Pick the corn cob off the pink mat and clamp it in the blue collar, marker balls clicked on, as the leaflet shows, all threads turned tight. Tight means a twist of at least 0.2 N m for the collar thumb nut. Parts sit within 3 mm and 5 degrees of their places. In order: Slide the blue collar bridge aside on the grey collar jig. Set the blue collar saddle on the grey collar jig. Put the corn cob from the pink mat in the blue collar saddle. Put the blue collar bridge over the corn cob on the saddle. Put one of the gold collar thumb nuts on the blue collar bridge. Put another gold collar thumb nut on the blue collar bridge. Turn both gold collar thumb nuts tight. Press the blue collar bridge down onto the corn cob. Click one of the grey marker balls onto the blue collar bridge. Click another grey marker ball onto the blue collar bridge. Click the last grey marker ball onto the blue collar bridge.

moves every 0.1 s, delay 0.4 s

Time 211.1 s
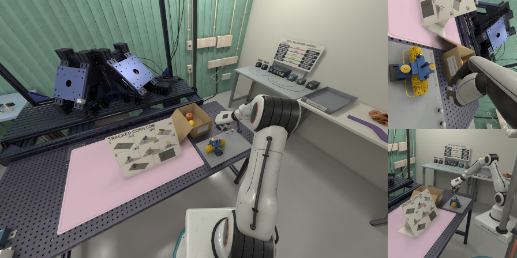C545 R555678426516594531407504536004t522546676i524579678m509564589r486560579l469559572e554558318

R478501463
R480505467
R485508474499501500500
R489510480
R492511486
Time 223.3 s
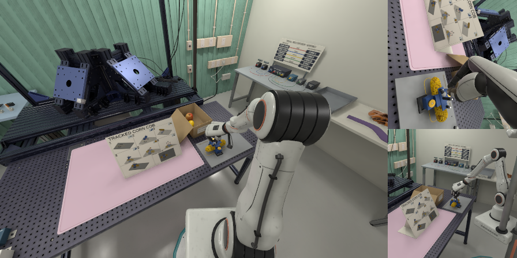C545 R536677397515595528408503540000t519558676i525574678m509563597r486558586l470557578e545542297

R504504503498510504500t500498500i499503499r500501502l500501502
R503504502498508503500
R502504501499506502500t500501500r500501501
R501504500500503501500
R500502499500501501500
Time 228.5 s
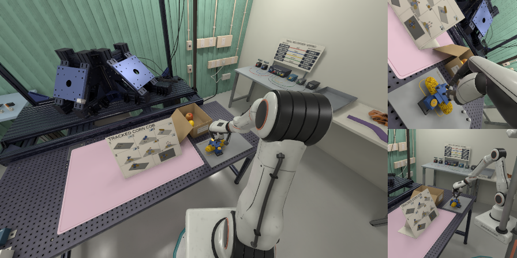C545 R540675400511598518426496567003t522550677i523584678m510564589r486560579l469560572e546543298

R537495502500503497500
R539500503501503496500
R537507502501503496500
R533512502501503496500
R528518502501503496500
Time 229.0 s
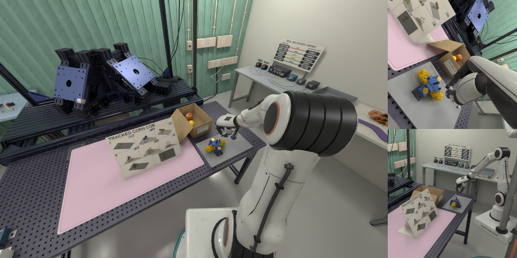C545 R554665401516597519429498571003t522550677i523584678m510564589r486560579l469560572e547540290

R523525501501503497500
R518531500501503496500
R513535500502503496500
R511537500502503496500
R511538500501503497500
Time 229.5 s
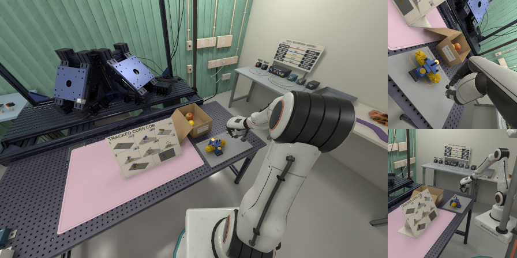C545 R572672402523595519433501574003t522550677i523584678m510564589r486560579l469560572e552542295

R509536500501502497500
R507532500502502497500
R505526499t503516495r500501500
R504520499502501498500
R503513500
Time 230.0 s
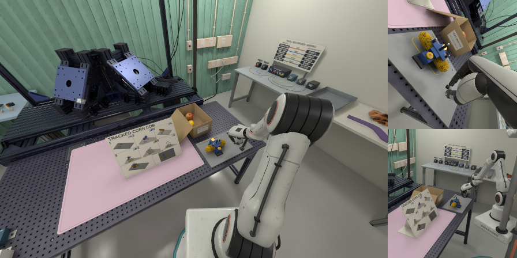C545 R580692403529594518438504578003t522550677i523584678m510564589r486560579l469560572e558549305

R501507499
R500503499
hold
hold
hold
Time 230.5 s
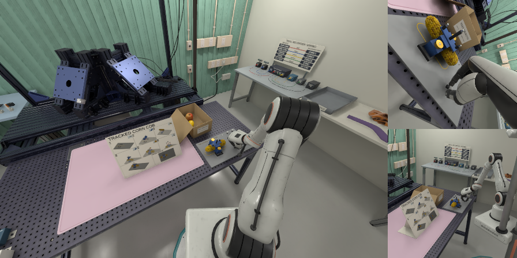C545 R583704403532593520439504579002t522550676i523584678m510564589r486561580l469560572e562556313

hold
R500500499
R500501499
R500502499
R500502499
R500501499
R500499499
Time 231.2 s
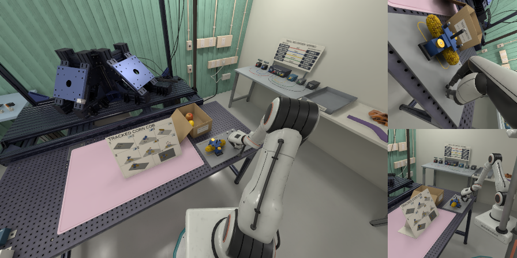C545 R583705403532592520439504579002t523550676i523584678m510564589r486561580l469560572e562557314

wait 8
Rt500512496i501490497
Rt500504499i500497499
Rt500499500i500501500
Rt500499500i500501500
Rt500498500i500502500
